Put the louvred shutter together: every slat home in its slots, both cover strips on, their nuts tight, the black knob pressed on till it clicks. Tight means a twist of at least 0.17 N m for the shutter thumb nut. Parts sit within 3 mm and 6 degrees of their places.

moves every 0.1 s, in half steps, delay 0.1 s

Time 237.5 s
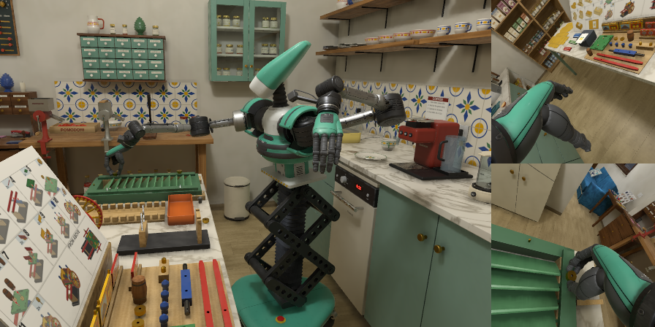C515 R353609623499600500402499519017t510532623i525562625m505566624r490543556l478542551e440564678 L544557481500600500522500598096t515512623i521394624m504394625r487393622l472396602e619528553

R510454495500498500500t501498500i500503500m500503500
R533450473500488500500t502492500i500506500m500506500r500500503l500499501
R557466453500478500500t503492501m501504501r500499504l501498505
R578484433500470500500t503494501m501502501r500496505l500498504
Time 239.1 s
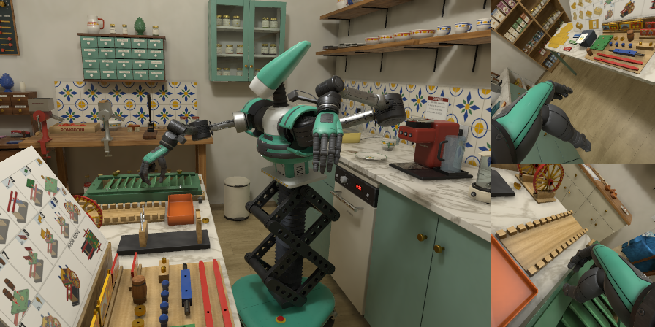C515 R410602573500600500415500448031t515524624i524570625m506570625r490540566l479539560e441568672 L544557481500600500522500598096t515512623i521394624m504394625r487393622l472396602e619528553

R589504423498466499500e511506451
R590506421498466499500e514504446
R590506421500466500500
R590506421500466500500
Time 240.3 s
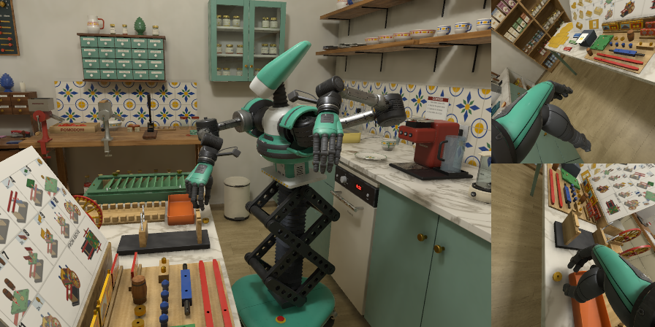C515 R461609529500600501465501406031t515524624i524570625m507570625r490540566l479539560e454561637 L544557481500600500522500598096t515512623i521394624m504394625r487393622l472396602e619528553

R505512496
hold
hold
hold
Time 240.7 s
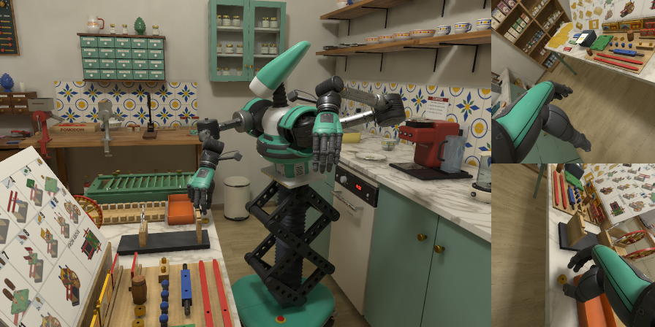C515 R462611528501600500467500406031t515524624i524570625m507570625r490540566l479539560e455562635 L544557481500600500522500598096t515512623i521394624m504394625r487393622l472396602e619528553

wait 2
R497500501
hold
R499500502
hold
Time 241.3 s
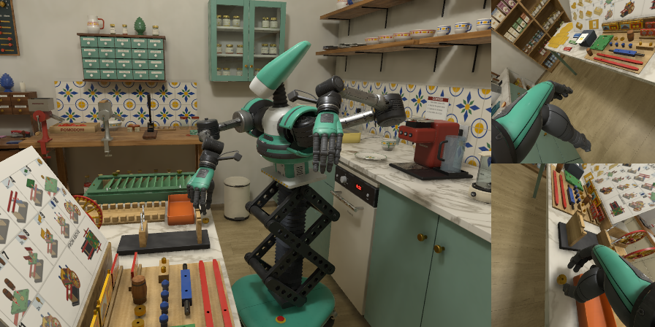C515 R461611528501600500466500406031t515524624i524570625m507570625r490540566l479539560e455562635 L544557481500600500522500598096t515512623i521394624m504394625r487393622l472396602e619528553

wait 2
R500514500
R501528498
R503534499
R502528501
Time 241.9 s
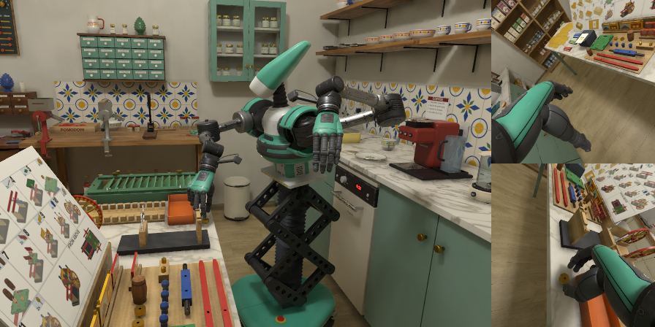C515 R462615528501600500467500406031t515524624i524570625m507570625r490540566l479539560e455563635 L544557481500600500522500598096t515512623i521394624m504394625r487393622l472396602e619528553

R499524502
R500520500t500503500i500498500m500497500
R500512500t500505500i500496500m500495500
R500506500m500495500
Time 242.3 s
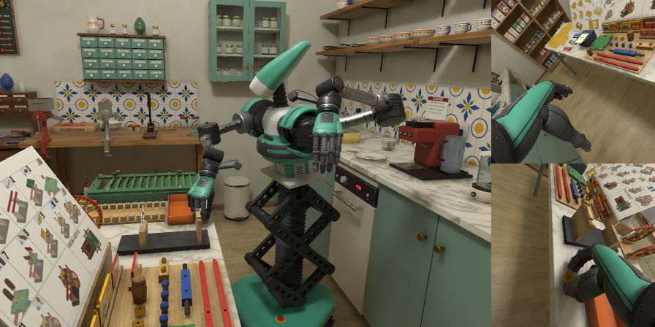C515 R462620528501600500467500406029t515525624i524569625m506569625r490540566l479539560e456566635 L544557481500600500522500598096t515512623i521394624m504394625r487393622l472396602e619528553

Rt500504500i500496500m500495500
Rt500504500i500496500m500495500
R502500501t500504500i500496500m500495500
Rt500502500i500495500m500495500
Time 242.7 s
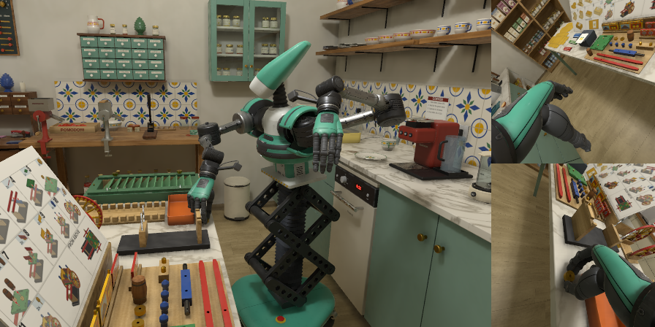C515 R461620528501600500467500406019t515530624i524564625m506562625r490540566l479539560e456566635 L544557481500600500522500598096t515512623i521394624m504394625r487393622l472396602e619528553

Ri499499500m500499500
R500496500t501508498i499497499m500497498r500500499l500500499
R499476502t501515495i498495498m499495497r500500497l501500497
R496450507t502518494i499492497m499493496
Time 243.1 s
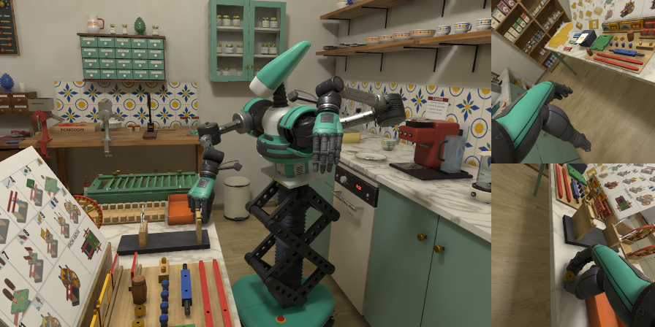C515 R462620528501600500466500406017t515530625i524563625m507561625r490540566l478539559e456566635 L544557481500600500522500598096t515512623i521394624m504394625r487393622l472396602e619528553

R485432528500498500500r500500497e474464527
R472432553500496500500i499490497m500492497r500500497l501500497
R458450577500494500500
R451470592500494500500r500500497
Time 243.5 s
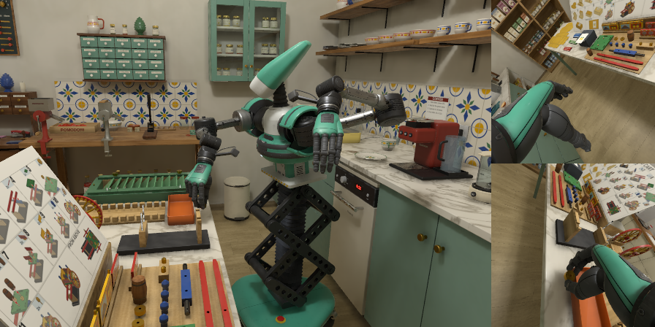C515 R458607535500600500468500405015t515532624i524563625m506561625r490540562l479539556e451561641 L544557481500600500522500598096t515512623i521394624m504394625r487393622l472396602e619528553

R445482598503494499500t501516495r500500497l500500498
R444486599503492499500e463492599
R446486600501492498500
R446486600500492500500r500501498l500501498
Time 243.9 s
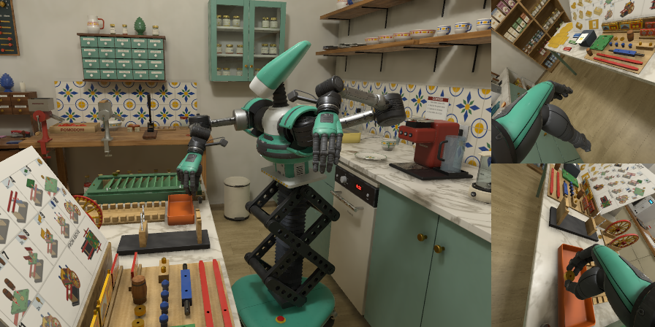C515 R447604554500600500473500404015t515532624i524563625m506560625r490540559l479539553e442560659 L544557481500600500522500598096t515512623i521394624m504394625r487393622l472396602e619528553

R446486600501494498500
R446488600501494498500
R448492597501494498500r499501499l500501499e500496596
R451496592501492498500e505494588
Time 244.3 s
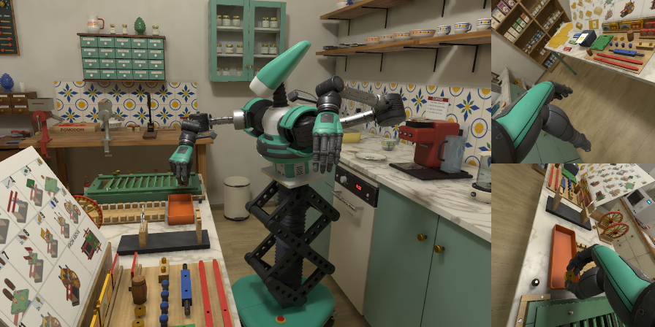C515 R436601574500600499477499403015t515532624i524563625m506560625r491541557l479540552e439560680 L544557481500600500522500598096t515512623i521394624m504394625r487393622l472396602e619528553

R460502574
R470506552500496500500t502516495r500502499l500501500
R485506528
hold
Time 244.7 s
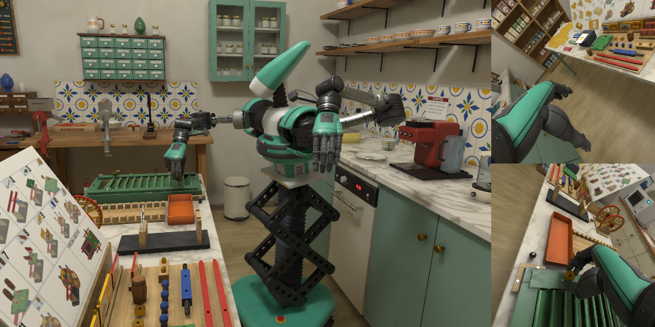C515 R429602587500600499480499402015t515532624i524563625m506560625r490542556l478542551e440560695 L544557481500600500522500598096t515512623i521394624m504394625r487393622l472396602e619528553

R500498500503500499500
hold
R500500500
R500502500498500499500
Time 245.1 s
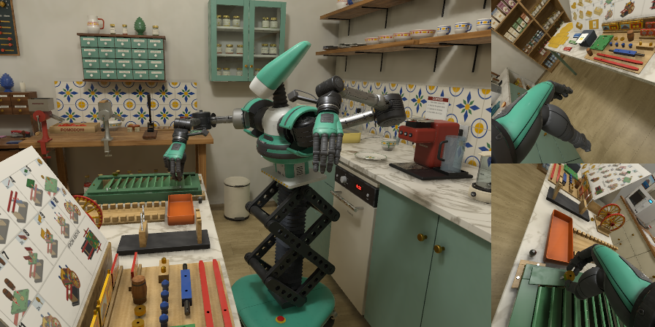C515 R429602588500600501480501402015t515532624i524563625m506560625r490543556l478542551e441560695 L544557481500600500522500598096t515512623i521394624m504394625r487393622l472396602e619528553

R501506498497500498500
R502508497498500496500
R502510497498500496500
R501510498
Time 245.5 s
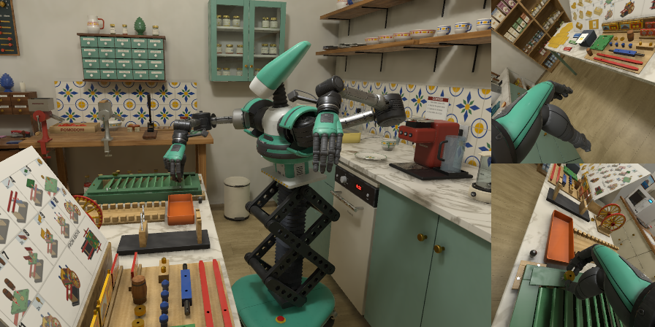C515 R429603587502600499480500402015t515532624i524563625m506560625r490543556l478542551e441561696 L544557481500600500522500598096t515512623i521394624m504394625r487393622l472396602e619528553

R500512500
R500512500
R500512500
R500510500
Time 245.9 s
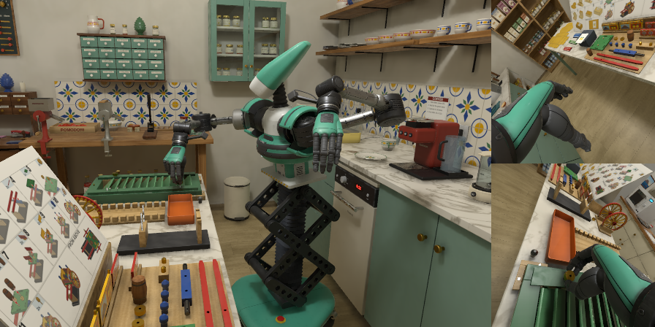C515 R429605587503600498480499402015t515532624i524563625m506560625r490543556l478542551e441562696 L544557481500600500522500598096t515512623i521394624m504394625r487393622l472396602e619528553

R500510500
R497510501
R497508501
R498504499
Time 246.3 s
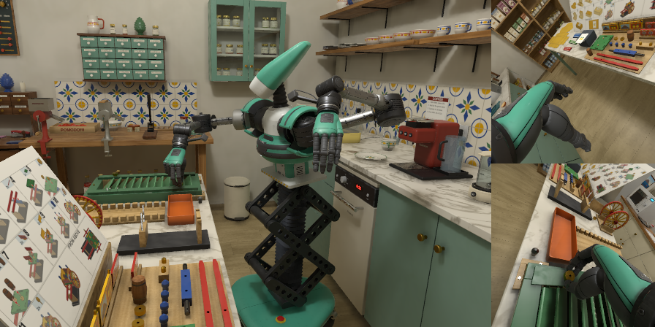C515 R429608587503600498480499402015t515532624i524563625m506560625r490543556l478542551e441563696 L544557481500600500522500598096t515512623i521394624m504394625r487393622l472396602e619528553

hold
hold
R500504500500516500500
R500504500500532500500
R499504502500542500500
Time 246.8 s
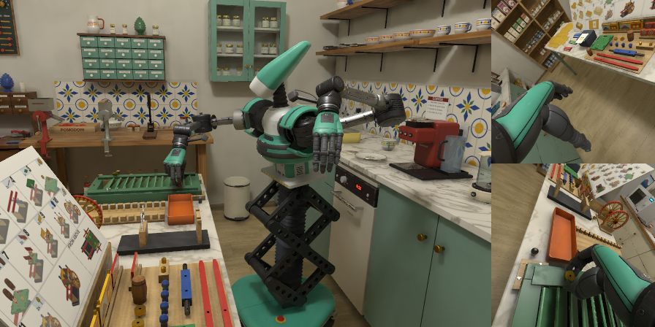C515 R429608587502600498477499403015t515532624i524563625m506559625r490543556l478542551e441563696 L544557481500600500522500598096t515512623i521394624m504394625r487393622l472396602e619528553

R499506502500542500500
R499506502500542500500
R500504500502542501500
R498506499502542501500e497496482
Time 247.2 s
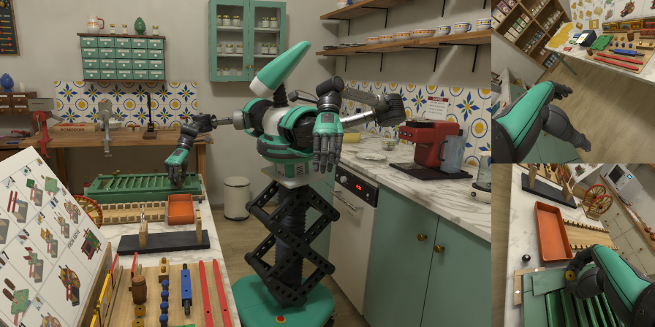C515 R429608587502600497451498413014t514532624i524562625m506560625r490543556l478542551e441563696 L544557481500600500522500598096t515512623i521394624m504394625r487393622l472396602e619528553

R500504500502540501500t502512496i498493498m500495498
R500502500504526500500t501504499i499498500m500499500
R500500500506512501500t501500500i500501500m500501500
R493500519t500499500i500502500m500501500
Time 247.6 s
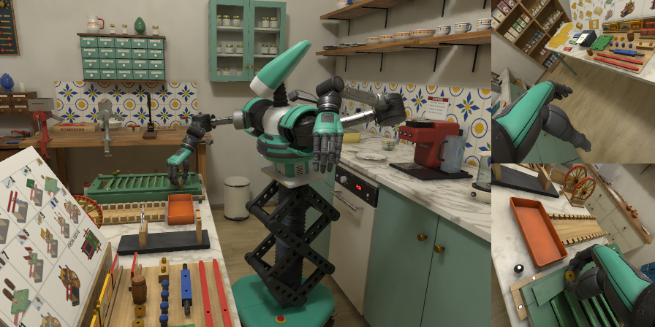C515 R429608587501600498431499428015t514531624i524562625m506560625r490543556l478542551e441562692 L544557481500600500522500598096t515512623i521394624m504394625r487393622l472396602e619528553

R482500533502498501500t500499500i500502500m500502500
R472498518500490500500t500498500i500502500m500503500
R474498484500480500500t500496500i500501499m500504500
R515498453500474500500i500502500m500505500r500498502l500499502
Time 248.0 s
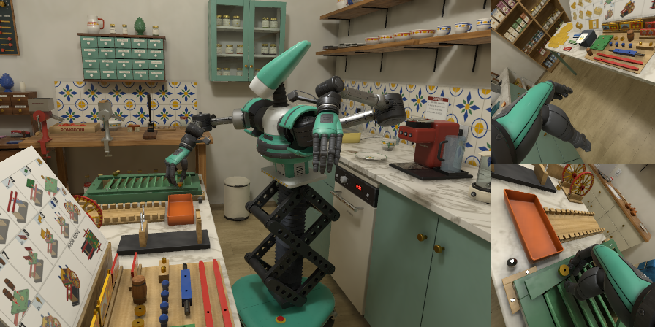C515 R426608591500600500432500427020t515530624i524566626m506562625r490543556l478542551e441562695 L544557481500600500522500598096t515512623i521394624m504394625r487393622l472396602e619528552

R555500444502472501500i500501500m500504500r500499504
R564500476500472500500r500497504l501498505
R542498516500472500500t505504500r500498503e502494527
R482498545500474500500r500498503l501499504e507490554
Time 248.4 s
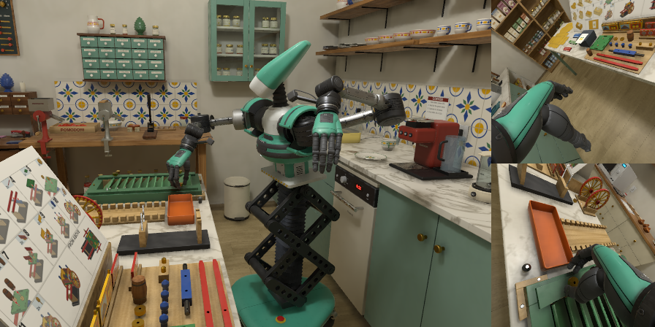C515 R433608583500600500447500415029t513524624i524568625m506567625r490541559l478541554e440563689 L544557481500600500522500598096t515512623i521394624m504394625r487393622l472396602e619528553

R436498543498474499500r500500502l500499503e509492547
R431500514498474499500r500500502l500500502
R463502480500474500500i499498500r500500502l500500502
R526500462500472500500r500500502
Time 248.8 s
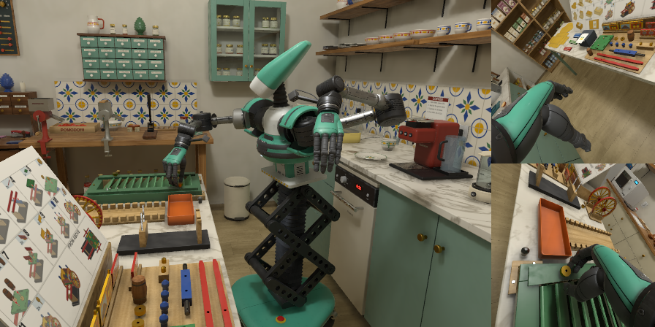C515 R426607590500600500463500407028t515526624i525569626m506568625r490540562l478539558e441561697 L544557481500600500522500598096t515512623i521394624m504394625r487393622l472396602e619528553

R570498470500474500500r500500502
R569498502500484500500
R533498527r500501502
R468500537500500500500
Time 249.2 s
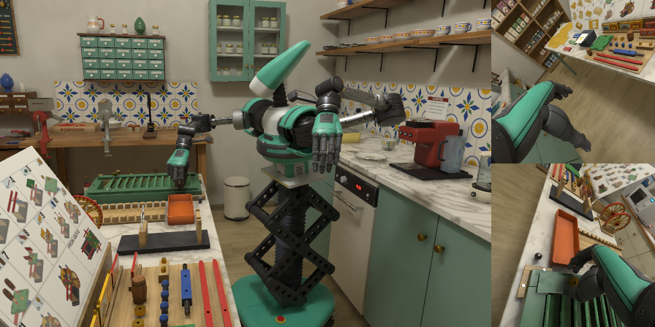C515 R434607585500600500480500402028t514524625i524568626m506568625r490540565l478539559e441562693 L544557481500600500522500598096t515512623i521394624m504394625r487393622l472396602e619528553

R426500525
R428502498e496492491
R466502475i499497499
R531500465
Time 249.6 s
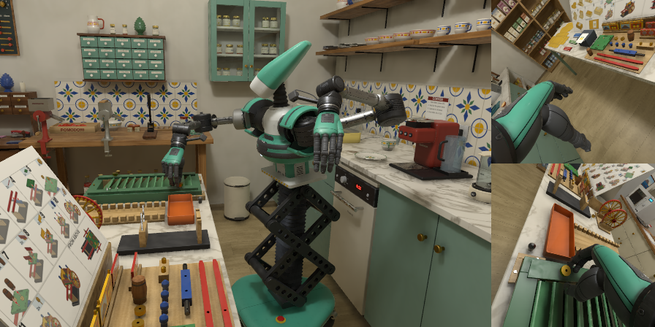C515 R425607589500600500480500402028t515526624i524569626m506568625r490541566l479539559e441562696 L544557481500600500522500598096t515512623i521394624m504394625r487393622l472396602e619528553

R573498477
R568498504
R534500528t505504500
R468500537
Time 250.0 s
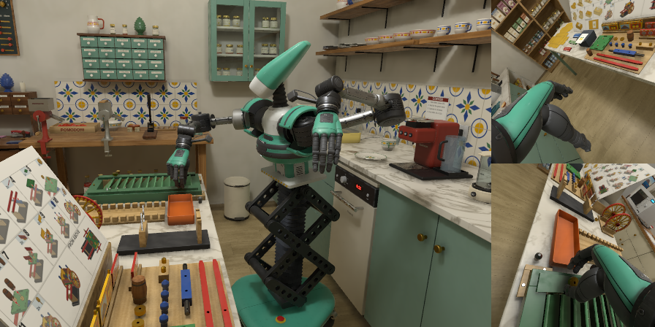C515 R434607585500600500480500402028t514524625i524568625m506568625r490541566l479539559e440562693 L544557481500600500522500598096t515512623i521394624m504394625r487393622l472396602e619528553

R426500525
R426500499
R466502475
R531500465e494496471
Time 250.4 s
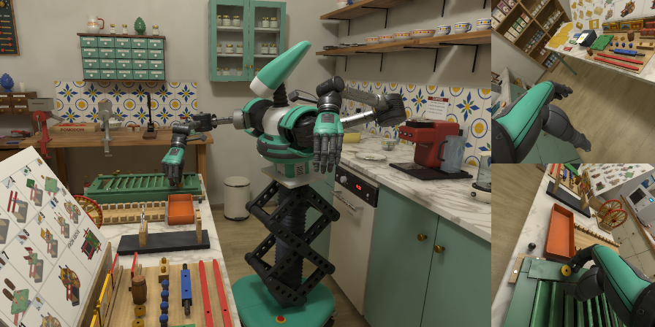C515 R425607589500600500480500402028t515526625i524569626m506568625r490541566l479539559e441562696 L544557481500600500522500598096t515512623i521394624m504394625r487393622l472396602e619528553

R574498475e497494486
R568498504e502494513
R533500527
R468500537
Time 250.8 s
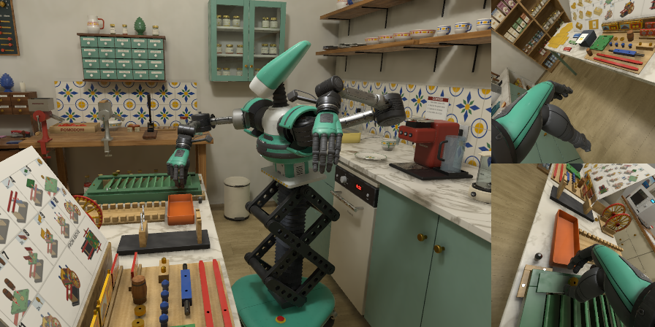C515 R434607585500600500480500402029t515524625i524568625m506568625r490541566l479539559e440561693 L544557481500600500522500598096t515512623i521394624m504394625r487393622l472396602e619528553

R426500525t500501500
R428500498
R466500475
R531500465
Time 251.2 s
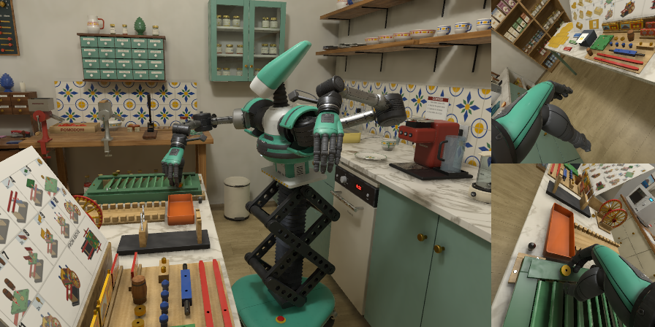C515 R425608589500600500480500402028t515526625i524569626m506568625r490541566l479539559e441562696 L544557481500600500522500598096t515512623i521394624m504394625r487393622l472396602e619528553

R571500475
R568498504
R534498528
R469500535e505492534
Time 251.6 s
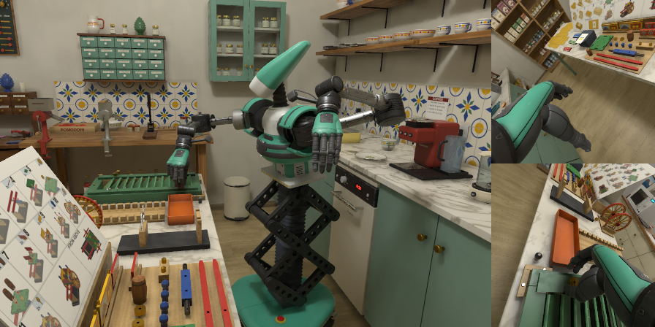C515 R434607585500600500480500402028t514525625i524568625m506568625r490541566l479539559e441562693 L544557481500600500522500598096t515512623i521394624m504394625r487393622l472396602e619528553

R426500525
R426500499
R466502475
R531500465
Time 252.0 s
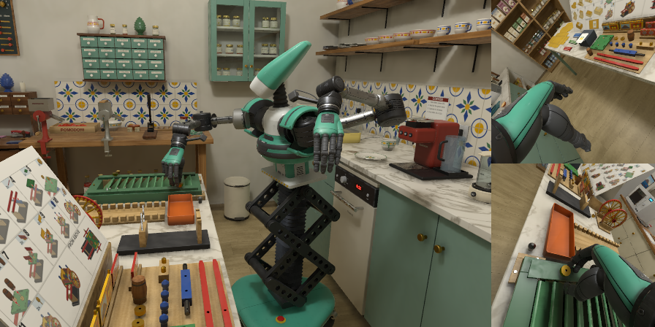C515 R425607589500600500480500402028t515526625i524569626m506568625r490541566l479539559e441561696 L544557481500600500522500598096t515512623i521394624m504394625r487393622l472396602e619528553

R574500475
R568498504
R534500528
R468500537
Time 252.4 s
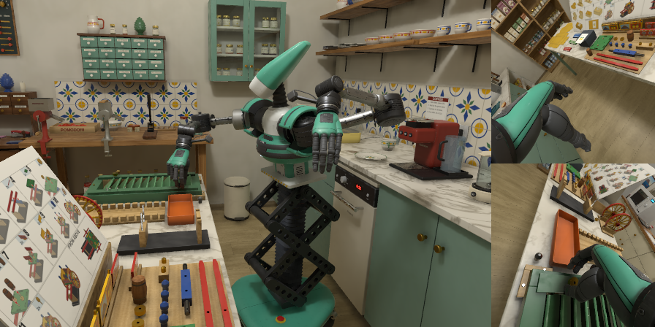C515 R434607585500600500480500402028t514525625i524568625m506568625r490541566l479539559e440562693 L544557481500600500522500598096t515512623i521394624m504394625r487393622l472396602e619528553

R426500525e504494516
R426500499e497492489
R465500474
R531502465
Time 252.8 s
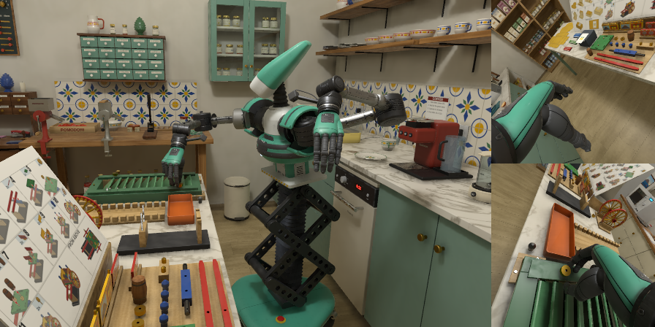C515 R425607589500600500480500402028t515526625i524569626m506568625r490541566l479539559e441561696 L544557481500600500522500598096t515512623i521394624m504394625r487393622l472396602e619528553

R574498475
R568498504
R533498527
R468500537
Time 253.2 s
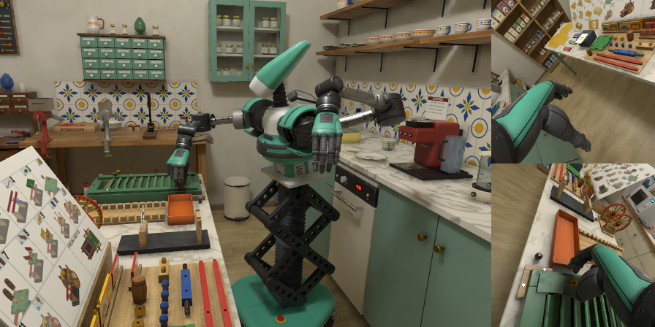C515 R434607585500600500480500402028t514525625i524568625m506568625r490541566l479539559e440561693 L544557481500600500522500598096t515512623i521394624m504394625r487393622l472396602e619528553

R426500525
R428502498
R462502477e493496470
R511498478e494492482
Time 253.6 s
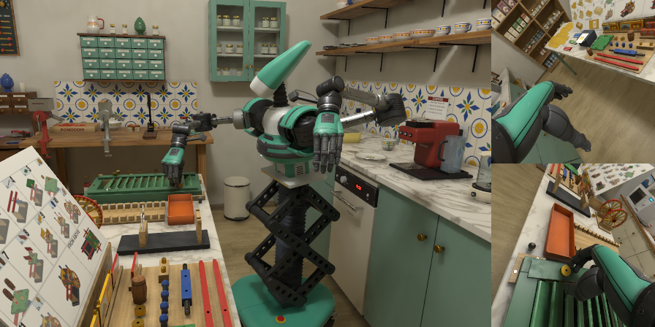C515 R425608589500600500480500402028t515526625i524569626m506568625r490541566l479539559e441562696 L544557481500600500522500598096t515512623i521394624m504394625r487393622l472396602e619528553

R538496495
R535498507
R516498505
hold
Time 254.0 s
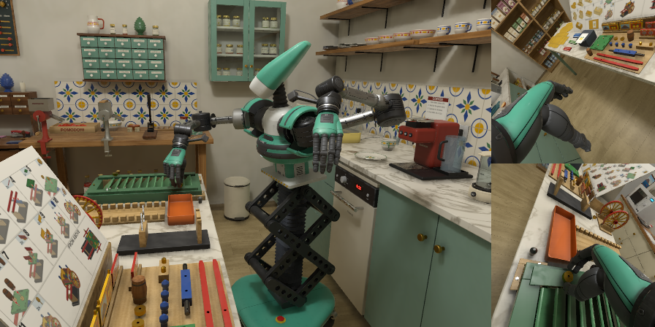C515 R429607587500600500480500402027t515526625i524568625m506568625r490541566l479539559e441561695 L544557481500600500522500598096t515512623i521394624m504394625r487393622l472396602e619528553

hold
hold
hold
hold
